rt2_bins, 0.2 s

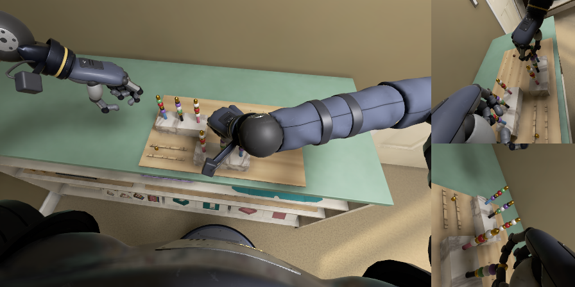R 404 27 156, 23 -9 -97, 69 72 9, 1, tips 20 34 106, 22 55 108, 7 45 62, -10 43 56, -22 42 51. L 399 279 241, -5 -4 -100, -58 81 0, 11, tips 18 -29 106, 18 -65 108, 6 -43 74, -10 -41 66, -22 -39 60. Base. Head 8 60. Camera 116 10 609, 50 7 -86, 14 -99 0

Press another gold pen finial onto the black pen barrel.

0 128 128 128 128 128 128 255 127 122 132 128 135 132 128 128 128 128 128 128 128 128 128 128 128 128 128 128 128 227 128 128 128 128 128 128 128 128 128 128 128 128 128 128 128 128 128 128 128 128
